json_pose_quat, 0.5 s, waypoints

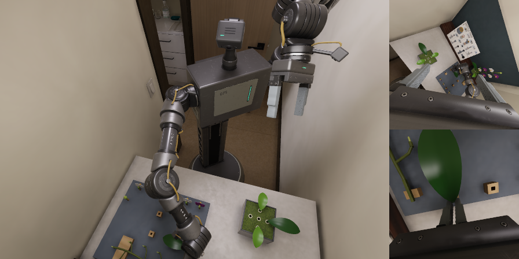R 588 -417 66, -7 -9 -99, -79 61 0, 7. L 459 -58 734, 56 -31 -77, 8 -90 43, 110. Base. Camera 684 -368 1096, -58 16 -80, 35 94 -6
{"right": {"position": [0.588, -0.417, 0.066], "rotation": [0.052, 0.439, -0.897, 0.027], "gripper": 0.007}, "left": {"position": [0.459, -0.058, 0.734], "rotation": [0.198, 0.935, 0.104, 0.276], "gripper": 0.110}, "base": [0.000, 0.000, 0.000]}

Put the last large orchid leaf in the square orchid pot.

{"right": {"position": [0.588, -0.417, 0.074], "rotation": [0.055, 0.436, -0.898, 0.028], "gripper": 0.000}, "left": {"rotation": [0.196, 0.936, 0.104, 0.275]}, "base": [0.000, 0.000, 0.001]}
